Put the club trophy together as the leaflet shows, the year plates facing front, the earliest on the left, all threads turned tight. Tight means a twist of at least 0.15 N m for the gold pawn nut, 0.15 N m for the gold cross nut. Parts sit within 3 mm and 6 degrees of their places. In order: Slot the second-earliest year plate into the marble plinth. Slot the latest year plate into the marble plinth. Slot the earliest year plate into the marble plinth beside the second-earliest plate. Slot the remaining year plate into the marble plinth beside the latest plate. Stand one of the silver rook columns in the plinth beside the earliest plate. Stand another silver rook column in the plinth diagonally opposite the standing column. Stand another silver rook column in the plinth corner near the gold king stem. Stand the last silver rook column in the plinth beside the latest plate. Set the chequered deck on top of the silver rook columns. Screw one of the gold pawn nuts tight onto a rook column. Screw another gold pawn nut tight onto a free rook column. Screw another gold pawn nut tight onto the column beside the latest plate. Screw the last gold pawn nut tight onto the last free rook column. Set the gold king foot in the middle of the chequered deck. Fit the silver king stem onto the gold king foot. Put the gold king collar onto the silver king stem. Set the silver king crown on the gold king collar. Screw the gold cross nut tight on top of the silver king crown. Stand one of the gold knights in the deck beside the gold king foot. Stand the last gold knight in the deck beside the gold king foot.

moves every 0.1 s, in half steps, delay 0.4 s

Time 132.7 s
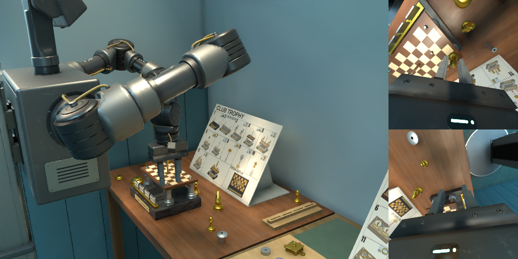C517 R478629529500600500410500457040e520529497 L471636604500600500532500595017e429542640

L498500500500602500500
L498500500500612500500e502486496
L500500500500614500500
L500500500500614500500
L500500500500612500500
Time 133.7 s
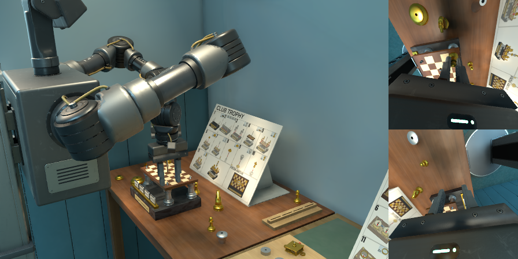C517 R478629529500600500410500457040e520529497 L471636604500600500600500502013e429540639

L502500500502614500500
L502500500500616500500e504488494
L502500500500616500500
L502500500500614498500
L502500500500612498500e504486492
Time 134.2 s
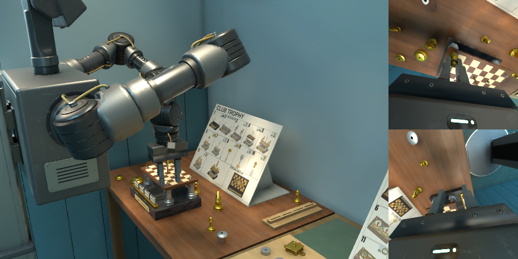C517 R478629529500600500410500457040e520529497 L471636604500600500544500410013e430536638

L502500498500614500500e502496498
L502500498500614500500
L502500498500614500500
L502500498500612500500
L502500498500614500500
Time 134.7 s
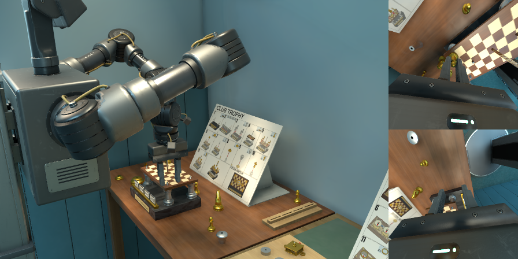C517 R478629529500600500410500457040e520529497 L471636605500600500445500416013e431533636

L502500496500614500500e500508502
L502500496500612500500
L500500496498604500500
L500500496498568500500
L500500498500526500500
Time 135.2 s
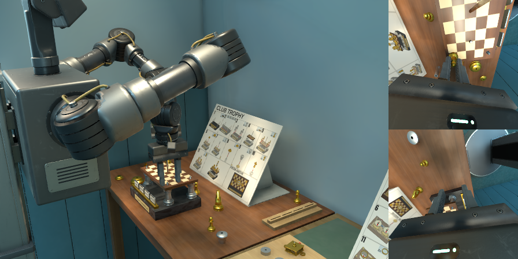C517 R478629529500600500410500457040e520529497 L471636605500600501400500505013e431533636

hold
hold
L500502498500474500523
L500504498500444500500
L500504498498416500500
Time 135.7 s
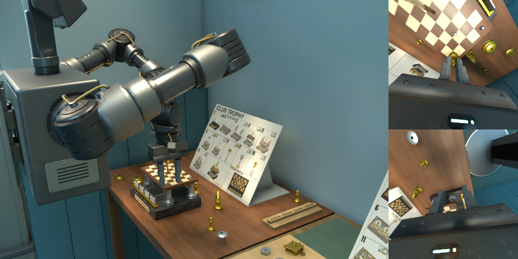C517 R478629529500600500410500457040e520529497 L471636605500600500415500552013e431533636

L500504500500400500500
L500504500500392500500
L500504500500390500500
L500502500500390500500
L500502498500390500500e498510504
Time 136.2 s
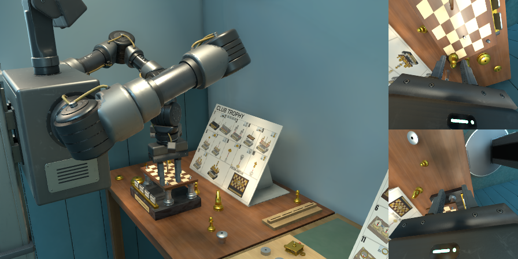C517 R479629529500600500410500457040e520529497 L471637604500600500401500511036e430535637

L500504498500390500500
L500502500500390500500
L500502500500390500500e498512504
L500504500500390500500
L500504500500390500500
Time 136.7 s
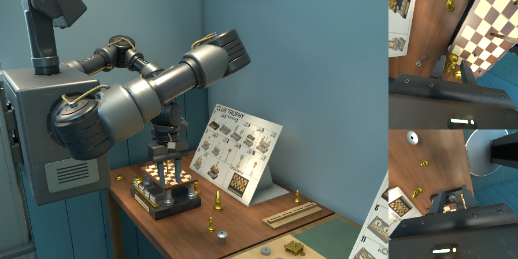C517 R478629529500600500410500457040e520529497 L471638604500600500445500417036e430540639

L500504500500390500500e498508502
L500504500500390500500
L500502500502392500500
L500502500500390500500
L498502500500392500500
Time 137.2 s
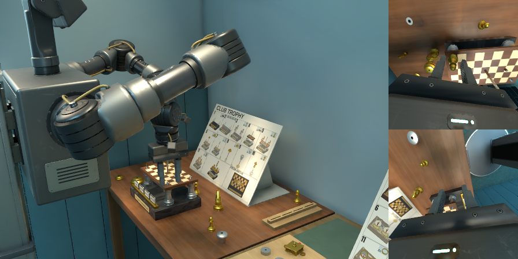C517 R478629529500600500410500457040e520529497 L471639604500600500531500405036e429543640

L500504500500390500500e500510502
L500504498500392500500e502502500
L500502498500390500500e504488496
L498502500500390500500
L500502500500390500500e500502500
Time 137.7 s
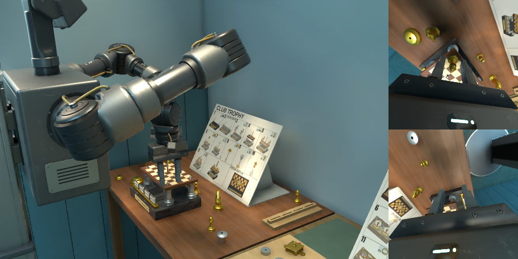C517 R478629529500600500410500457040e520529497 L471640605500600500597500474036e429546641

L500504500500392500500
L500504500500390500500
L500504500500394500500e500504500
L500502500500404500500e504488496
L500502498500420500500
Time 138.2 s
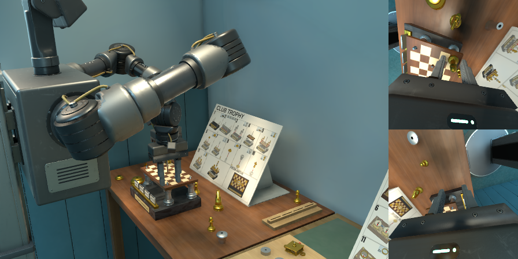C517 R478629529500600500410500457040e520529497 L471641604500600500567500574036e429547641

L500500498500452500500
L500502500e500496500
hold
L500500500
hold
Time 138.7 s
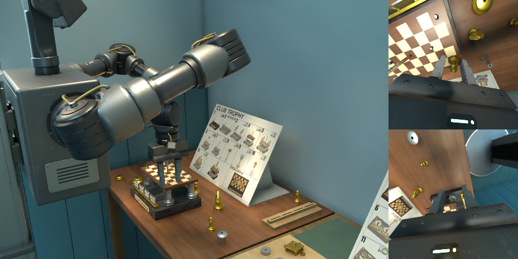C517 R478629529500600500410500457040e520529497 L471641604500600500500500600036e429547640

L498500500500500500492
hold
L500500500
L500500498500500500492
hold
L500500498500500500492
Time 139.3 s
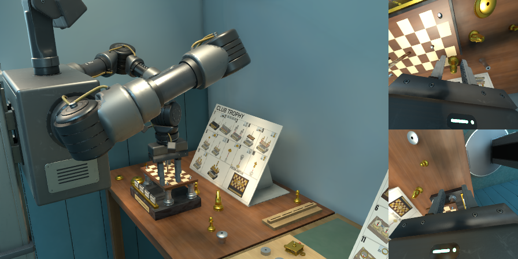C517 R478629529500600500410500457040e520529497 L471641605500600500496500600036e430546640

hold
L500500498500500500492
L500500498500514500500
L500500498500540500500
L500500498500570500500
